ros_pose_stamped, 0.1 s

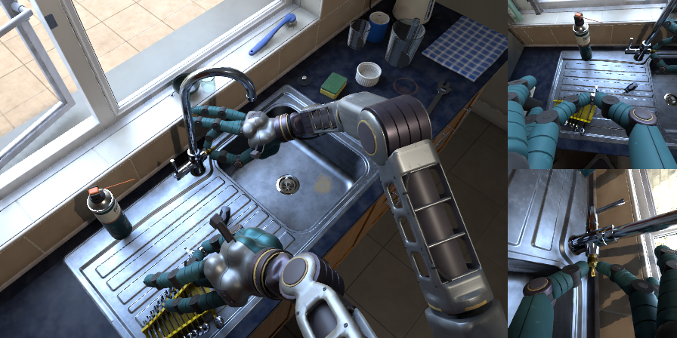R 582 -893 219, 90 0 -43, 39 -39 83, 12, tips 0 -21 231, 37 134 229, 0 19 234, -37 132 229. L 558 -455 442, 57 -41 -71, -65 -75 -9, 0, tips 0 15 231, 37 -124 232, 0 -10 233, -37 -124 232. Camera 440 -134 1301, 1 -53 -85, -100 0 -1
right_pose: {position: {x: 0.5824, y: -0.8933, z: 0.2186}, orientation: {x: 0.705, y: 0.465, z: 0.447, w: 0.296}}
right_gripper: {position: 0.0120}
right_thumb: {thumb_x: 0.0000, thumb_y: -0.0215, thumb_z: 0.2308}
right_index: {index_x: 0.0368, index_y: 0.1335, index_z: 0.2286}
right_middle: {middle_x: 0.0000, middle_y: 0.0189, middle_z: 0.2336}
right_ring: {ring_x: -0.0368, ring_y: 0.1321, ring_z: 0.2290}
left_pose: {position: {x: 0.5580, y: -0.4554, z: 0.4418}, orientation: {x: 0.860, y: -0.337, z: 0.370, w: 0.096}}
left_gripper: {position: 0.0000}
left_thumb: {thumb_x: 0.0000, thumb_y: 0.0150, thumb_z: 0.2309}
left_index: {index_x: 0.0368, index_y: -0.1238, index_z: 0.2318}
left_middle: {middle_x: 0.0000, middle_y: -0.0096, middle_z: 0.2331}
left_ring: {ring_x: -0.0368, ring_y: -0.1243, ring_z: 0.2324}

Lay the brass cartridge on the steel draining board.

right_pose: {position: {x: 0.5745, y: -0.9010, z: 0.2181}, orientation: {x: 0.706, y: 0.463, z: 0.448, w: 0.294}}
right_gripper: {position: 0.0000}
right_thumb: {thumb_x: 0.0000, thumb_y: -0.0048, thumb_z: 0.2239}
right_index: {index_x: 0.0369, index_y: 0.1295, index_z: 0.2306}
right_middle: {middle_x: 0.0000, middle_y: -0.0079, middle_z: 0.2217}
right_ring: {ring_x: -0.0369, ring_y: 0.1260, ring_z: 0.2314}
left_pose: {position: {x: 0.5583, y: -0.4555, z: 0.4420}, orientation: {x: 0.860, y: -0.337, z: 0.371, w: 0.096}}
left_thumb: {thumb_x: 0.0000, thumb_y: -0.0002, thumb_z: 0.2246}
left_middle: {middle_x: 0.0000, middle_y: 0.0173, middle_z: 0.2192}
left_ring: {ring_x: -0.0369, ring_y: -0.1240, ring_z: 0.2325}
